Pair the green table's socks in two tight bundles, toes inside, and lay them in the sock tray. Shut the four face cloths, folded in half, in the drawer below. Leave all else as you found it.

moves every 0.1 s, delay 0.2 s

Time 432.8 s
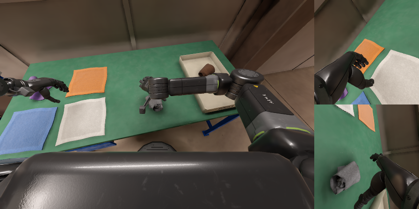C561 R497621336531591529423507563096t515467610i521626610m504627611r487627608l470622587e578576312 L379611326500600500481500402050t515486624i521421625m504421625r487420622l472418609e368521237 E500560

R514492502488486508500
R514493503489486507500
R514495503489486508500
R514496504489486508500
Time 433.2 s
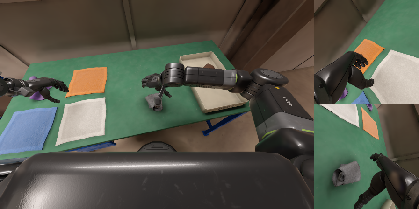C561 R501618336517597519412507547096t515467610i521626610m504627611r487627608l470622587e591572308 L379611326500600500481500402050t515486624i521421625m504421625r487420622l473418609e367521237 E500560

R513497503488486508500
R511497503489485507500
R510498503490485506500e507498496
R508498502494483504500e502498499
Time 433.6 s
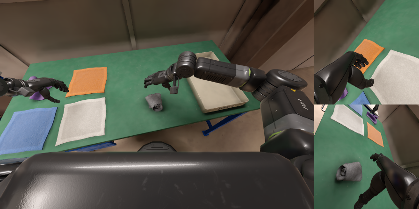C561 R505617337505600507404503528096t515467610i521626610m504627611r487627608l470622587e599570304 L379611326500600500481500402050t515486624i521421625m504421625r487420622l472418609e367521237 E500560

R507499501497482502500e499498501
R507499500499480501500
R507500500500480500500
R507499500500480500500
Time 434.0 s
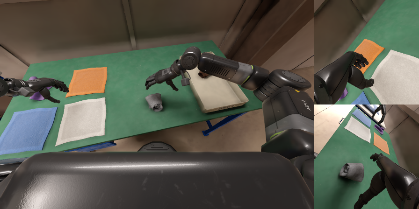C561 R507617338500600500400500506096t515467610i521626610m504627611r487627608l470622587e601570304 L379612326500600500481500402050t515486624i521421625m504421625r487420622l472418609e367522237 E500560

R506500500500480500500
R506499501500480500500
R506499501500481500500
R505499501500484500500
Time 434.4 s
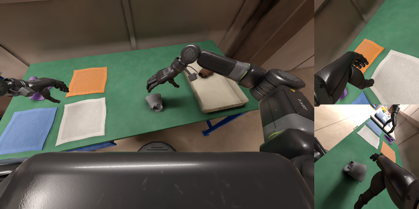C561 R510617338500600500402500479096t515467610i521626610m504627611r487627608l470622587e598570305 L379612326500600500481500402050t515486624i521421625m504421625r487420622l472418609e367522237 E500560

R504500500500488500500
R502499499500493500500
hold
R501499499
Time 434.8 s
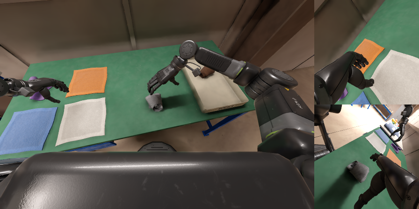C561 R511617338500600500408500461096t515467610i521626610m504627611r487627608l470622587e595571307 L379612326500600500481500402050t515486624i521421625m504421625r487420622l472418609e367522237 E500560

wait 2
R496501498500501500500t500505504i500495504m500495504r500494505l502495505
R489502496500502500500
R482505493500503500500i500495504m500495504r500493505l501496504
R477508492500504500500i500495504m500495504l500497503e489502505
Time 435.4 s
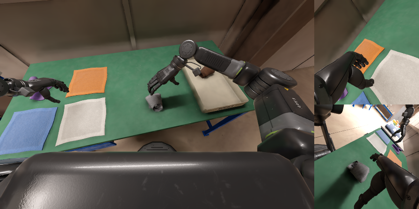C561 R511617338500600500408500460096t515468611i521625611m504626612r487626609l471621588e594571307 L379612326500600500481500402050t515486624i521421625m504421625r487420622l472418609e367522237 E500560

R477510492500505500500t500501501l500498502
R479511492501505500500t500502501
R483513493500505500500t500503501
R487515494500504500500t500502501i500498501m500499500
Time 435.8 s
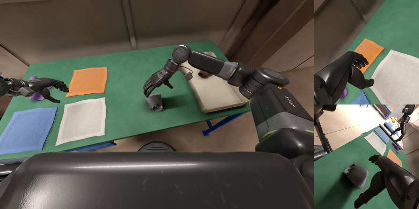C561 R503620336500600500407500464096t515472614i521619616m504619618r487619614l472616593e591572309 L379612326500600500481500402050t515486624i521421625m504421625r487420622l472418609e367522237 E500560

R492515497500504500500t500501501i500499500m499500500
R497516498i500500499m499500500
R499519499500502500500i500501499m500501500
R500522500i500501500
